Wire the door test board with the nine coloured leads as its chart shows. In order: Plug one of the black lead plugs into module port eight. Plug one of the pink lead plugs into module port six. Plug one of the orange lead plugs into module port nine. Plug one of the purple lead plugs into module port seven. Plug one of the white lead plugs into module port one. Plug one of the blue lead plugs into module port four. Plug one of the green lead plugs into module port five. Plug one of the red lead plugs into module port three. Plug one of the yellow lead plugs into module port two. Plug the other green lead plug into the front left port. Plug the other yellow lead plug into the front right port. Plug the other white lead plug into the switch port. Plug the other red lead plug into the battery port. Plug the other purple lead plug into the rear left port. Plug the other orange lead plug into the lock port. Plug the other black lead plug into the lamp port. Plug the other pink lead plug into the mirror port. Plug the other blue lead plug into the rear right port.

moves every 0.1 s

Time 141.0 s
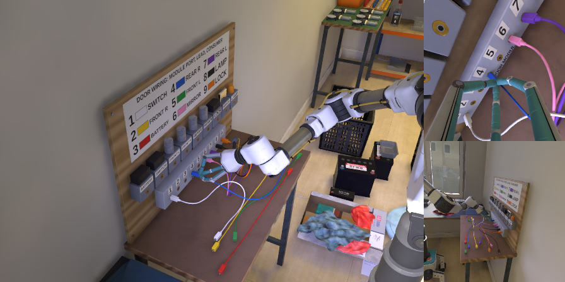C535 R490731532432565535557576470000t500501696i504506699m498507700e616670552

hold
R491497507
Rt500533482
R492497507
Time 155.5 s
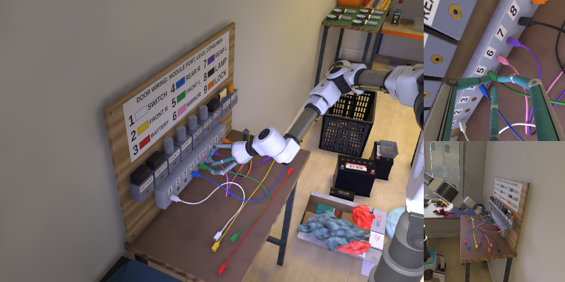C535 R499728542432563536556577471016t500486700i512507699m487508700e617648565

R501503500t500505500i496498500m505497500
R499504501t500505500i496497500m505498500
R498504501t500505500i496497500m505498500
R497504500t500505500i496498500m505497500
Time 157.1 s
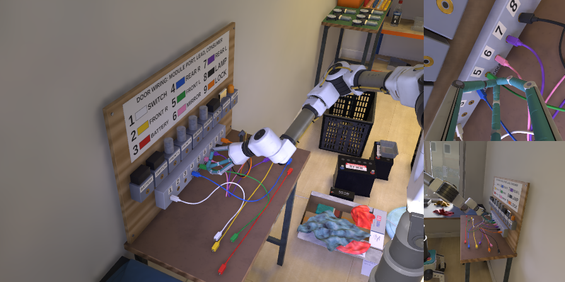C535 R497731543433565535557576470000t500501696i505505699m498507699e615649564

R488495506
R488496505t500533482
R488496505
hold
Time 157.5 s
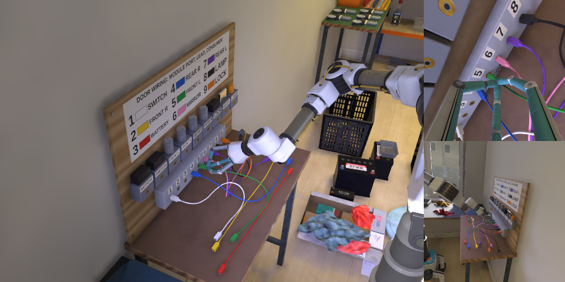C535 R497731544433566535558576469000t500503695i505506699m499508699e614647564

hold
Rt500531483
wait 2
R487496503
R487495501
R486495501
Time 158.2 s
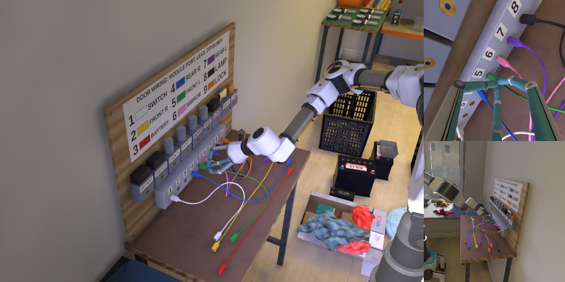C535 R497731544433566535558575469002t500504695i505507699m500509699e614647564

R486495501
hold
hold
hold
R495496502t500529484i454469468m544468467
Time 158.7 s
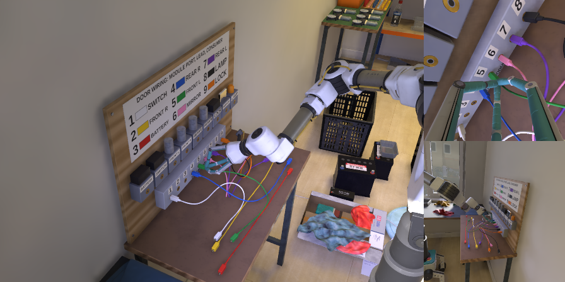C535 R495730543433566535558575469001t500504695i505508699m499509700e613647563

R500495499t500515492i469477481m529477480
R507488496501501501500t500492501i495492496m503492495
R515479494500502500500t500480504i510501500m488501500
R531472491499508499500t500483504i510504501m487502501
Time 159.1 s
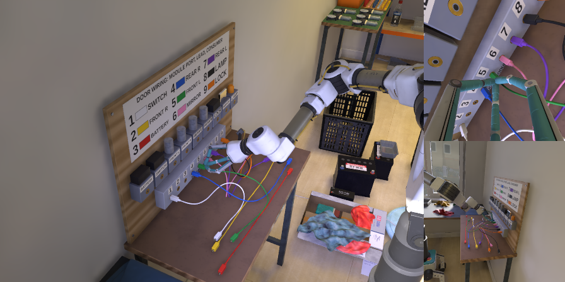C535 R496728542433565536557576469001t500493697i507503698m496505698e614647564

R547471489499514499500
R556475490499520499500i504503501
R557482493500523499500t500499500i501501500
R553490498500525499500e502506499
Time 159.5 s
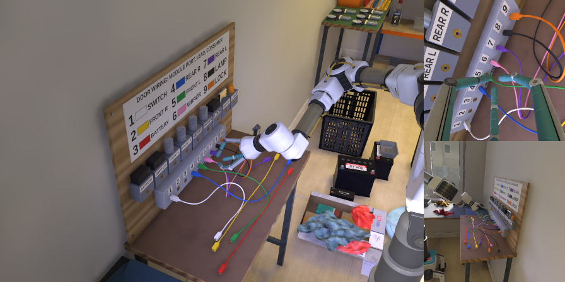C535 R512721541441566545552575459022t500482700i516509700m485508700e618646566

R548495502500526499500
R544499505499526499500
R542501506499526499500
R542502507499526498500
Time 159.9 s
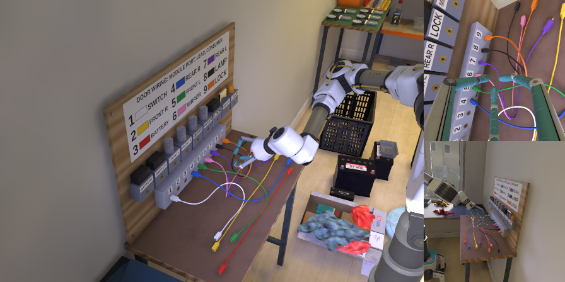C535 R527720543456568559539574445022t500482700i515509700m485508700e618649565

R541502508499526499500
R541502508499526499500
R541503508500526499500
R541503508500526499500
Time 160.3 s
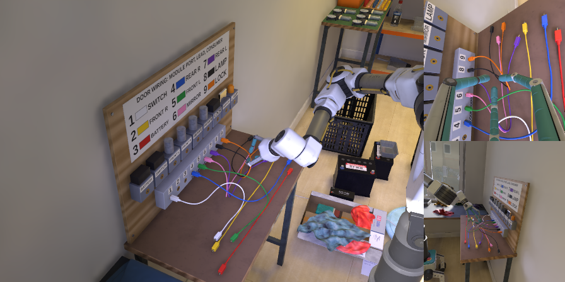C535 R539721546471569567525573436022t500482700i515509700m485508700e618653564

R540502509499526499500e505507499
R540502509499525499500e502494503
R540502510499525499500e496479507
R541502510499525499500e493469509
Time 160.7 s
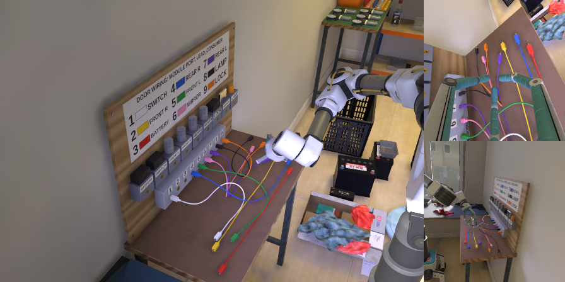C535 R553722549491570571508572431022t500482700i515509700m485508700e619653564

R541502510499526500500e495468510
R541502510499526500500e500472510
R542502510499526500500e506480509
R541503511498526500500e510483509
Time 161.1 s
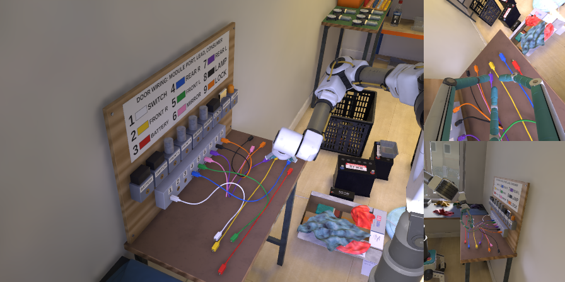C535 R567724552510570570489571431022t500482700i515509700m485508700e618644566

R540505511498526500500e510482509
R537509510498525500500e509483508
R532514509499523500500e505484506
R523519506499518500500e499489502
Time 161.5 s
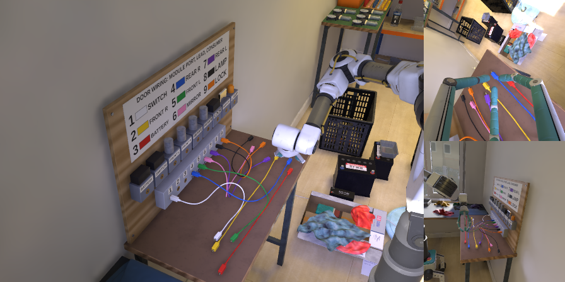C535 R580726556528572564470570435022t500482700i515509700m485508700e620639569

R513521503499513500500e493491499
R505516500e492494498
R501509499
R501503499500501500500
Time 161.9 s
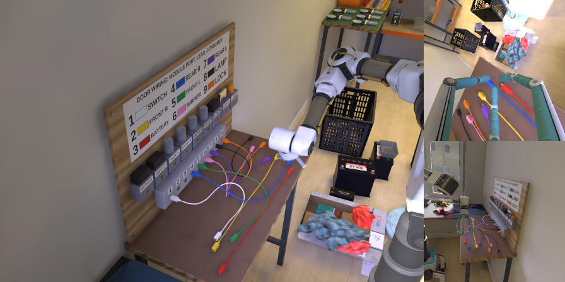C535 R585732557537572559462569439022t500482700i515509700m485508700e618637568

hold
hold
hold
R496508499
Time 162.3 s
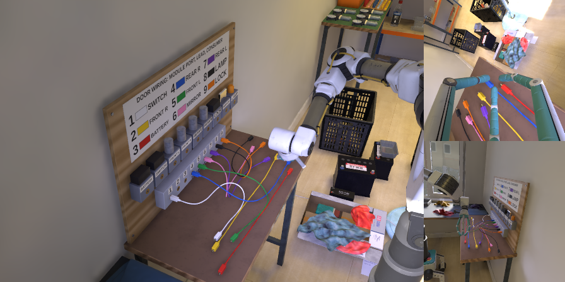C535 R585733557537572559461569439022t500482700i515509700m485508700e618637568

R492517500
R489527501
R488532502500499500500
R489532502
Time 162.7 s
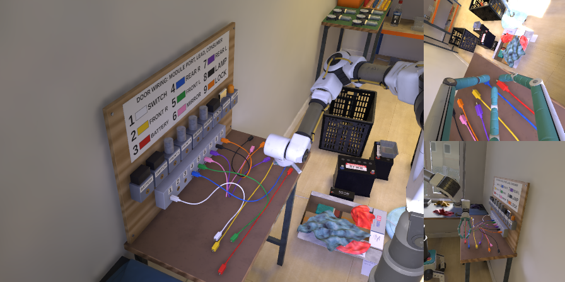C535 R582741557537572559462570439022t500482700i515509700m485508700e615640566

R492528501
R495522500
R497516500t500504500i497499500m503498500
R499511499t500506500i496498500m505497500
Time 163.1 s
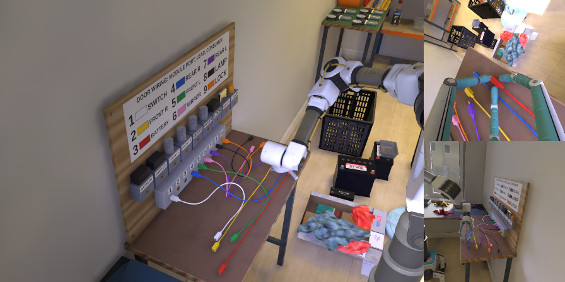C535 R580748558537572559462569439021t500483700i515509700m485508700e612644564

R499506499t500506500i496498500m505497500
R500503499t500506500i496497500m505497500
Rt500506500i500501500m501501500
R501501499t500505498i494499498m507498498
Rt500512495i484493494m516492493
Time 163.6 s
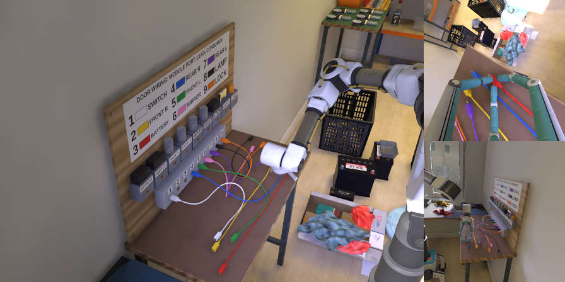C535 R580749558537572559462569439012t500489701i513506700m489505700e612645563

Rt500510495i485494494m514493494
R501501499t500511496i485494495m515494494
Rt500512496i484494494m516494494
R501501499500500500500t500512496i483493494m517493493
Rt500513495i481492493m519492492
Rt500514495i480492492m520491492
R500499499t500516494i478491491m521491491
R497488500500499500500i477490490m523490490
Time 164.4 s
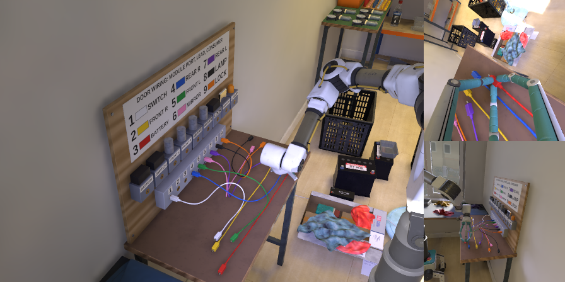C535 R580749558537572559462570439008t500492698i512505699m490504699e611646563

R492475501500496500500t500516494i475490490m524490489e500484505
R481458503500492500500i474489489m526489488
R471446503501487500500t500514495i472487487m528487487
R463445499501481499500
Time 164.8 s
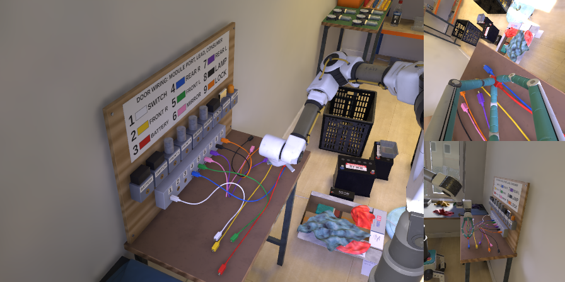C535 R573738559531572562468570436006t500495697i511505699m490504699e611640565

R458449493502477499500
R458461485502475499500t500513495i471488487m529488486
R459472479503474500500
R462482476503473500500e481490491
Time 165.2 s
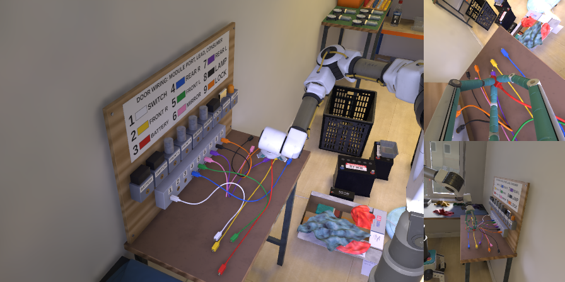C535 R559726556514570570486571431006t500495697i511505699m491504699e607633564

R463487473503473500500e480491490
R463490473502473500500t500512495m530489486e482492490
R464490472502473500500e484492491
R464491473502473500500t500512496i470489487e487490493
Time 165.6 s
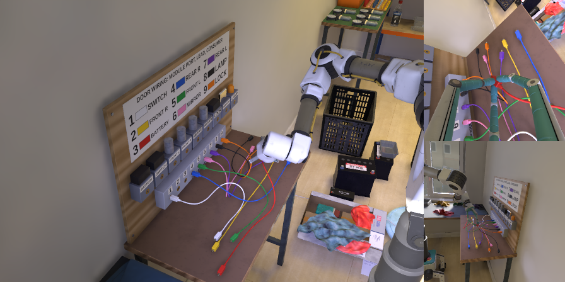C535 R546723548493569573506573432006t500495697i512505699m491505699e600631560

R464490473502473501500
R464490473502473501500t500511496i471490487m529490486
R464491473502473501500
R464491474502473501500
